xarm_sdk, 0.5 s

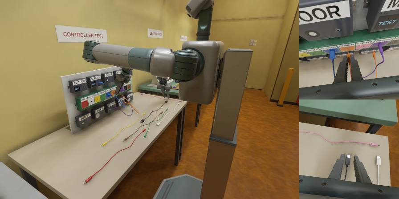R 430 -492 60, -1 -50 -87, -100 0 1, 30. L 658 -32 198, 50 1 -87, 1 -100 0, 10. Base. Camera -108 846 564, 45 -82 -35, -88 -48 1
right.set_servo_cartesian([429.8, -491.7, 59.8, 179.4, -29.9, -89.4])
right.set_gripper_position(200)
left.set_servo_cartesian([657.9, -31.7, 197.8, -179.8, -29.9, 0.3])
left.set_gripper_position(67)
base.move(0.0, 0.0, 0.0)

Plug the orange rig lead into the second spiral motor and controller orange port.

right.set_servo_cartesian([429.8, -491.6, 59.5, 179.3, -29.9, -89.4])
left.set_servo_cartesian([662.5, -30.6, 197.5, -180.3, -30.3, 0.1])
left.set_gripper_position(0)
